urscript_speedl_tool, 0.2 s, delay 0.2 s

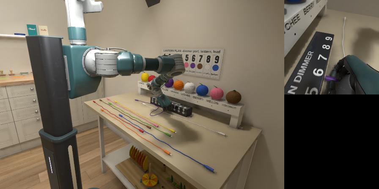R 207 423 1034, 28 87 40, 53 20 -82, 0, tips 15 37 105, 18 58 109, 6 45 63, -10 43 56, -22 42 51. Base. Camera 442, 1 29 96, 100 -2 0

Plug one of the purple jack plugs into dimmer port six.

speedl(in_tool([-0.005, 0.001, -0.001, 0.01, -0.02, -0.04]), a=5)
rq_move(255)
set_thumb([-0.023, -0.060, 0.050])
set_index([-0.019, 0.053, 0.056])
set_middle([0.000, 0.000, 0.000])
set_ring([0.000, 0.000, 0.000])
set_little([0.000, 0.000, 0.000])
set_base([0.000, 0.000, 0.00])
